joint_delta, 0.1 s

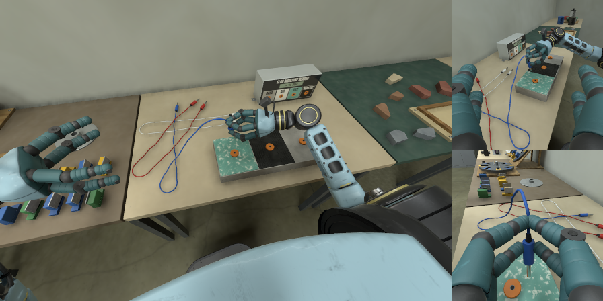R joints -3 31 10 118 95 -68 32, 466 -170 178, 43 87 -25, 90 -43 6, 0, tips 19 -3 130, 19 5 132, -19 13 130, -19 -11 130. L joints 4 20 22 138 -80 86 -124, 373 140 312, 30 -94 -16, -95 -30 -4, 112, tips 19 66 131, 19 -66 131, -19 -66 131, -19 66 131. Torso joints 691. Base. Camera 121 -25 561, 55 -20 -81, -34 -94 0

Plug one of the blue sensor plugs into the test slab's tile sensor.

R388412551545523566444500t500532475i500455454m500455461r500545460 L500500500500499500500500 B500500500
